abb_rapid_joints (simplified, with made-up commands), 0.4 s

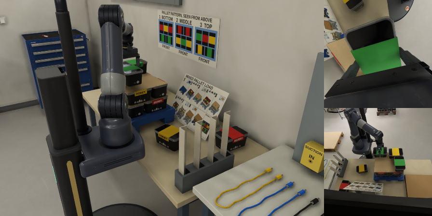R joints -59 24 79 0 77 -35, 286 379 377, 0 0 -100, -100 -8 0, 109. Torso joints 524. Base. Camera -241 -1004 841, 42 79 -44, 88 -48 -2
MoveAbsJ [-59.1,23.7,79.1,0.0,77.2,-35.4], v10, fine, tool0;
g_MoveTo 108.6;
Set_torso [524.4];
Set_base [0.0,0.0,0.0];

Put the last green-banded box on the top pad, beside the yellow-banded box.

MoveAbsJ [-59.0,23.8,79.4,-0.1,76.7,-35.7], v10, fine, tool0;
g_MoveTo 92.0;
Set_base [0.1,-0.2,0.0];
